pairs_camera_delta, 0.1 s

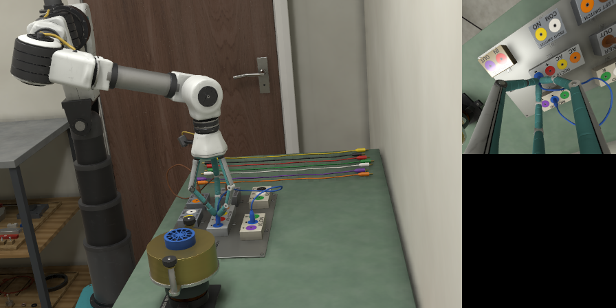R -34 138 1517, 11 95 31, 92 -21 33, 3, tips 0 -6 198, 7 3 199, -8 4 199. Base. Camera 664, -11 -94 -31

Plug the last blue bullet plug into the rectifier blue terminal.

position x=-2 y=+6 z=+3 rotation rx=+0.0 ry=+0.0 rz=+0.1 grip=+2 thumb thumb_x=+0 thumb_y=+10 thumb_z=-3 index index_x=-18 index_y=-9 index_z=-8 middle middle_x=+17 middle_y=-9 middle_z=-7 | base forward=+0 left=+0 turn_left=+0.0
